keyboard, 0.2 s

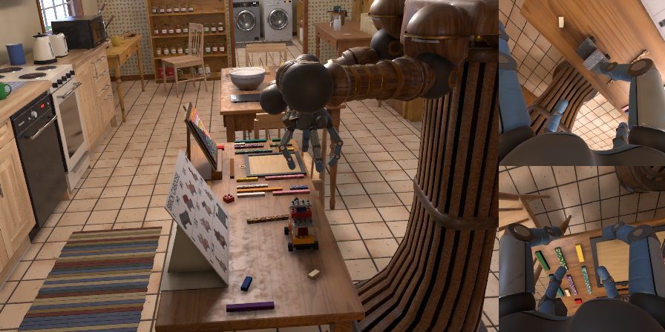R 208 719 2110, 0 100 -1, -80 0 -60, 109, tips 0 -64 179, 63 0 179, 0 65 179, -65 0 179. L 166 567 1338, 4 98 -17, -100 3 -4, 98, tips 0 59 179, 146 0 158, 0 -59 179, -144 0 159. Base. Camera 1598, -2 39 92, 100 4 0

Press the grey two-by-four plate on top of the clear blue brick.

esc
